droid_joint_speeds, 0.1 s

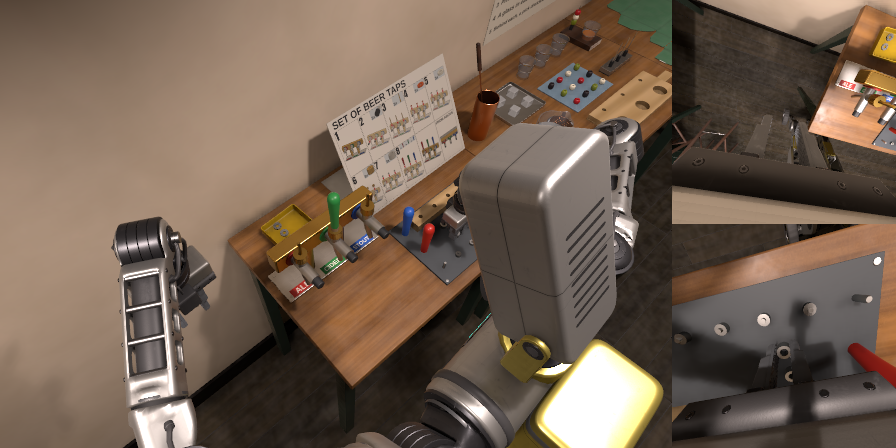R joints 94 74 -125 116 -103 62 49, 341 -337 17, 0 0 -100, 6 100 0, 17. L joints 128 51 -110 84 -68 103 -149, 460 314 353, 0 0 -100, 0 -100 0, 34. Torso joints 475. Base. Camera 60 348 1052, 42 -38 -82, -70 -72 -3

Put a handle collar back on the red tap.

[0.25, 0.08, 0.17, 0.24, 0.18, 0.39, -0.31, 1.00, 0.00, 0.00, 0.00, -0.01, 0.00, 0.00, 0.00, 0.69, 0.000, 0.000, 0.000, 0.00]
